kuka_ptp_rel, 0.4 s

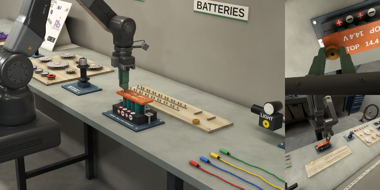R joints -1 33 101 0 45 -167, 479 -63 118, 0 -1 -100, -21 -98 1, 25. Torso joints 503. Camera -532 -1463 693, 58 74 -34, 79 -62 1

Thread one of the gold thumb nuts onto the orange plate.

PTP_REL {A1 -0.08, A2 1.00, A3 0.29, A4 -0.01, A5 -1.29, A6 0.10}
GRIP(10.1)
